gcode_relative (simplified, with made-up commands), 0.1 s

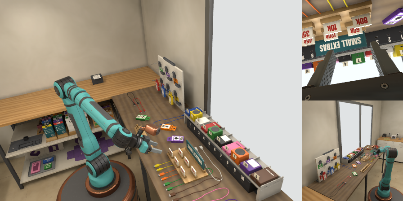R 398 -364 934, 79 -3 -61, 4 100 0, 59. Camera 98 -1264 1759, 28 83 -48, 92 -37 -11

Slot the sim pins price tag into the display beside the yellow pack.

G91 G1 X10.1 Y-10.6 Z-9.9 A0.0 B-2.9 C-0.2 S58.7
